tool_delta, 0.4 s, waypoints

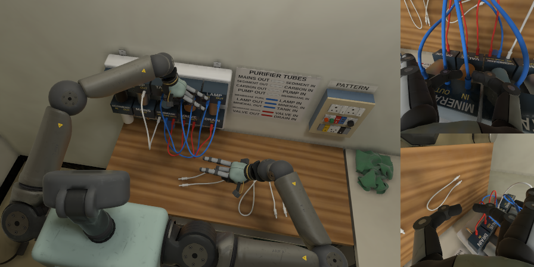R 92 1079 532, -67 70 25, -70 -71 12, 18, tips 0 -19 129, 23 102 129, 0 17 130, -23 103 129. L -58 949 785, 25 97 4, -95 23 21, 15, tips 0 17 129, 23 -96 135, 0 -16 130, -23 -102 129. Base. Camera 1329, 1 83 56, 100 -2 0

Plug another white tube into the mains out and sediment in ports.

R500487511501509480501t500501500i500500500m500500500r500500500 L506501470500500500503t500502500i500497497m500499500 B500500500
